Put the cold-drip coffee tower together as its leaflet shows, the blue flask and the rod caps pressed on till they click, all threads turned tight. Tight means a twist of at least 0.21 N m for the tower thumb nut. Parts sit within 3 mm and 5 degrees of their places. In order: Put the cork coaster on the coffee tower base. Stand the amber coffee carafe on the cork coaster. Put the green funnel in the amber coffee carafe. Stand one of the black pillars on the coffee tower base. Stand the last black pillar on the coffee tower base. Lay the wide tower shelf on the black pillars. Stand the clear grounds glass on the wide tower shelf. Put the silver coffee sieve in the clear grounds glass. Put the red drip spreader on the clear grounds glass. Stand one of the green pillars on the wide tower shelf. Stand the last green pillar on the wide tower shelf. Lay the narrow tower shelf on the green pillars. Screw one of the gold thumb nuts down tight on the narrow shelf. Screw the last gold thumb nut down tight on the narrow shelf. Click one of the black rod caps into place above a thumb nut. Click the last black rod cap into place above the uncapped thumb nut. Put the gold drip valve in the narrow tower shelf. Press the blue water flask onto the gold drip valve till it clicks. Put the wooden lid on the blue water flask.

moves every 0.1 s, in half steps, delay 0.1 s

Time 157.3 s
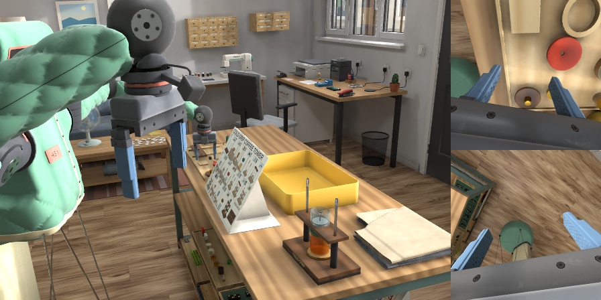C519 R473559393500600500455500411110e363559366 L471671725500600500600500503075e353583755

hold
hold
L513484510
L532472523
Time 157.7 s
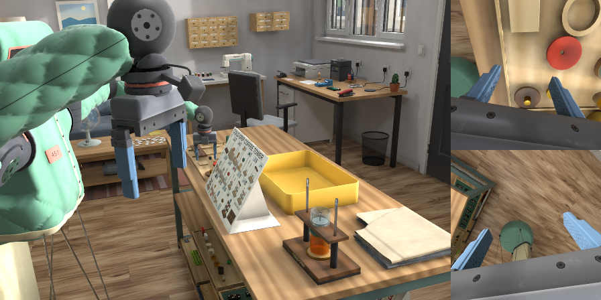C519 R473559393500600500455500411110e363559366 L472671725500600500600500503075e354583755

L553462534
L562462539
L549492530
L531524521
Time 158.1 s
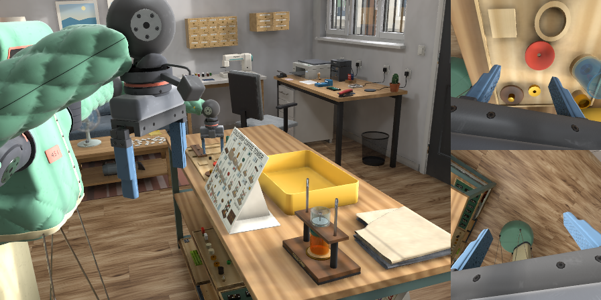C519 R473559393500600500455500411110e363559366 L484664732500600500600500503075e362584754

L512534511
L501526504
L497512500
hold
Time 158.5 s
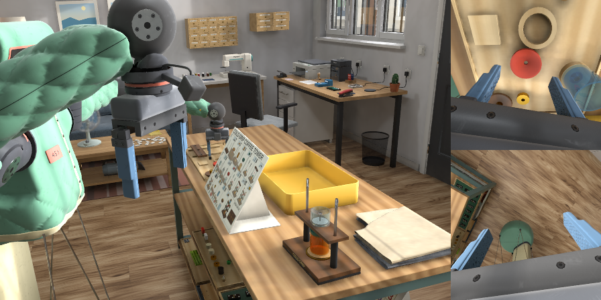C519 R473559393500600500455500411110e363559365 L486671734500600500600500503075e365585754

hold
hold
L498518501
L498536501
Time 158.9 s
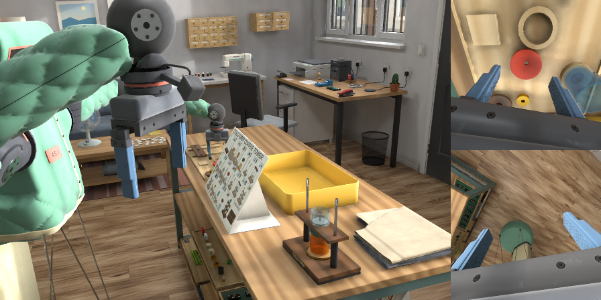C519 R473559393500600500455500411110e363559365 L486672734500600500600500503075e365585754

L498542501
L497538500
L497528500
L497516500
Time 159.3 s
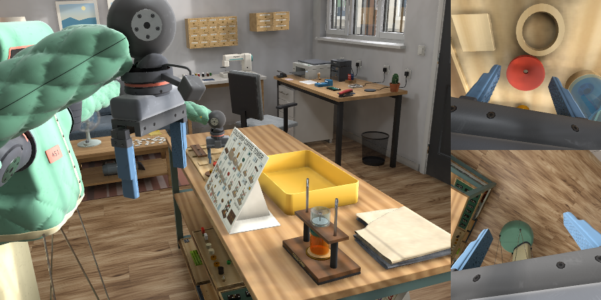C519 R473559393500600500455500411110e363559366 L486681734500600500600500503075e367586753

L497506500e517498499
hold
hold
L497498500500500500460
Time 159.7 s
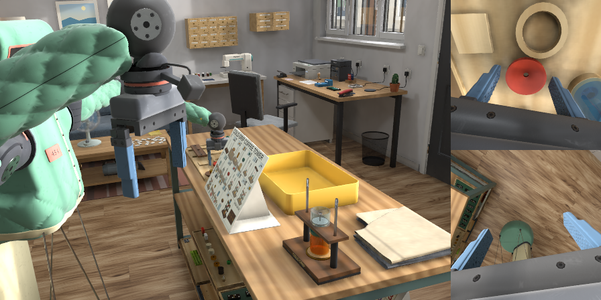C519 R473559393500600500455500411110e363559365 L486682734500600500600500503075e368585753

L500496500500500500460
L500496500500500500460
L499496498500500500460
L497496500500500500490
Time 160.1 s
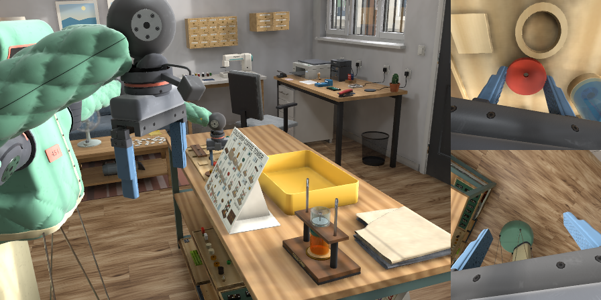C519 R473559393500600500455500411110e363559365 L486682734500600500600500503056e368586753

L497496500500500500490
L497494500500500500490
L500482500
L500470500
L497468500
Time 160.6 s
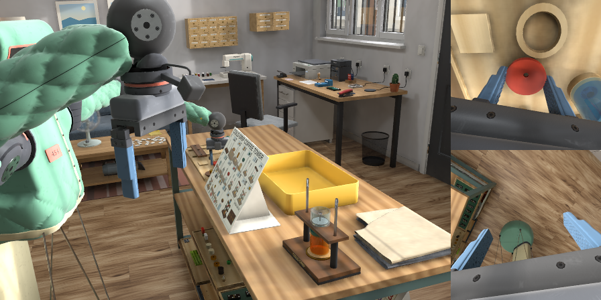C519 R473559393500600500455500411110e363559365 L487680734500600500600500503056e367585754

L497474500
L497484500
hold
hold
